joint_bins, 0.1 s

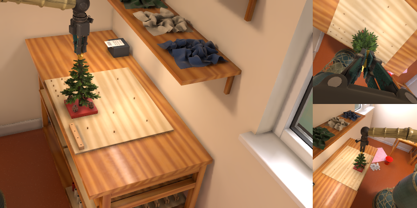R joints 158 -15 18 80 7 -74 169, 729 99 1190, 0 0 -100, 52 -85 0, 5. Torso joints 515. Camera 700 -1456 2084, 21 77 -61, 98 -18 12

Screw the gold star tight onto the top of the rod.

128 128 128 128 128 128 127 2 128
